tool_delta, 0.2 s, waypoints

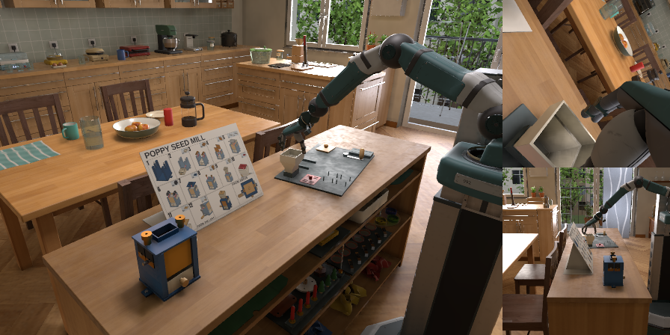R 178 547 1388, 13 97 21, -84 0 54, 86, tips 15 -4 124, 23 94 128, 6 98 125. Base. Camera 1474, 0 42 91, 100 -1 0

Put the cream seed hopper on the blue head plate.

R506500519500500499499t500500500i500504498m500500500 B500500500
